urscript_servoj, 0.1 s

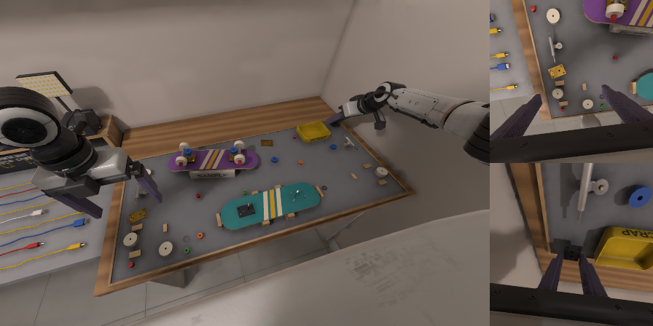R joints 70 58 -88 46 -77 38 -18, 644 -581 848, 58 -2 -82, 3 100 0, 33. L joints 90 50 -91 117 89 -89 67, 400 200 947, 0 0 -100, 0 -100 0, 128. Torso joints 386. Base. Camera 143 -21 1349, 59 -17 -79, -28 -96 0
servoj([1.2257, 1.0147, -1.5338, 0.8030, -1.3414, 0.6593, -0.3070]) # right
rq_move(189) # right
servoj([1.5656, 0.8812, -1.5802, 2.0445, 1.5616, -1.5609, 1.1630]) # left
rq_move(0) # left
set_torso([0.386])
set_base([0.000, 0.000, 0.0000])

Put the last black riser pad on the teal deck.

servoj([1.2636, 1.1578, -1.5280, 1.0453, -1.3548, 0.7139, -0.3331]) # right
rq_move(209) # right
set_base([0.000, 0.000, -0.0001])
